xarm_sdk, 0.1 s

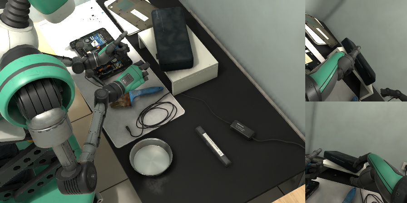R 533 52 146, 57 48 -67, 79 -7 61, 32, tips 15 23 125, 24 70 125, 6 70 125, -10 40 66, -21 39 59. L 561 165 129, 68 -73 2, -73 -68 -2, 0, tips 67 -94 80, 23 -42 60, 6 -41 60, -12 -35 47, -29 -43 56. Camera 126 -988 1412, 24 56 -79, 88 -47 -6
right.set_servo_cartesian([533.1, 52.2, 146.1, 137.4, -24.8, 106.0])
right.set_gripper_position(283)
right.move_thumb(14.6, 23.1, 124.6)
right.move_index(23.6, 69.9, 125.2)
right.move_middle(5.9, 70.4, 124.8)
right.move_ring(-9.7, 40.5, 65.9)
right.move_little(-21.4, 38.8, 59.4)
left.set_servo_cartesian([560.7, 164.7, 129.0, -45.3, -88.0, 178.4])
left.set_gripper_position(0)
left.move_thumb(67.3, -94.4, 79.6)
left.move_index(22.6, -41.8, 59.9)
left.move_middle(5.6, -40.8, 60.3)
left.move_ring(-11.9, -35.1, 47.1)
left.move_little(-28.6, -42.9, 56.0)

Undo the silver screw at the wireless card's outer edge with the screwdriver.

right.set_servo_cartesian([533.8, 52.5, 145.2, 137.5, -24.8, 106.0])
right.set_gripper_position(280)
right.move_thumb(15.0, 22.9, 123.9)
right.move_index(23.5, 69.5, 125.5)
right.move_little(-21.3, 38.9, 59.1)
left.set_servo_cartesian([567.3, 174.5, 119.8, -8.6, -87.5, 152.6])
left.move_thumb(65.0, -95.7, 79.5)
left.move_index(22.7, -44.5, 55.9)
left.move_middle(5.2, -43.6, 55.7)
left.move_ring(-11.9, -37.1, 46.4)
left.move_little(-28.7, -43.9, 54.7)
